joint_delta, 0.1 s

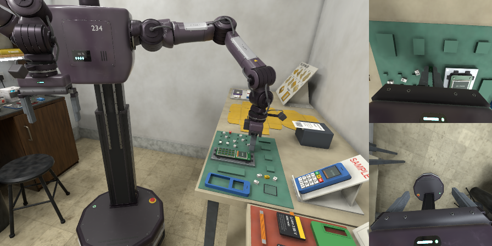R joints 130 22 -118 123 -60 24 -172, 370 -61 1058, 0 0 -100, 0 -100 0, 110. L joints 23 98 -58 86 -56 10 -35, 301 615 871, 0 0 -100, 88 -47 0, 9. Torso joints 781. Base. Camera 947 222 1276, -90 15 -40, 16 99 2

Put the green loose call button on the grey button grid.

L509515505516486504543498
